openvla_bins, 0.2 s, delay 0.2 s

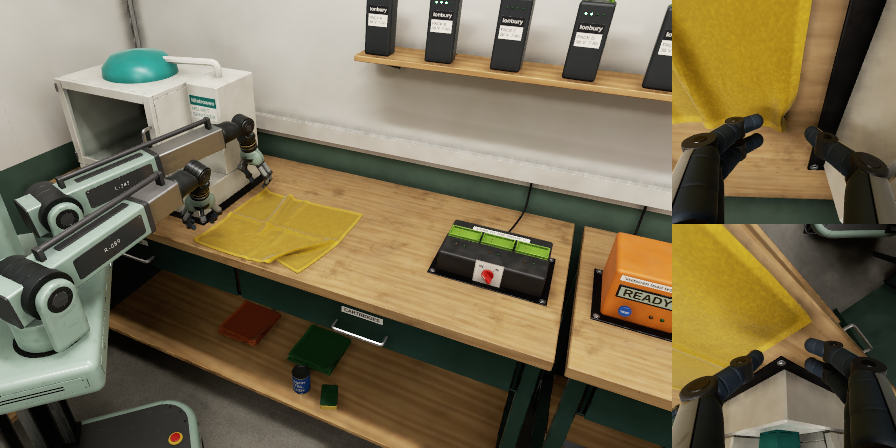R -428 -8 1593, -16 55 82, -93 19 -30, 43, tips 0 -31 146, 12 30 147, -12 30 146. L -287 -160 1834, 10 70 70, -89 -25 38, 44, tips 0 31 146, 12 -30 147, -12 -30 147. Camera 1821, 0 -84 -54

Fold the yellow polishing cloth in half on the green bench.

127 138 133 126 124 124 88 128 128 128 128 128 128 128 128 128 127 138 133 127 126 128 89 128 128 128 128 128 128 128 128 128
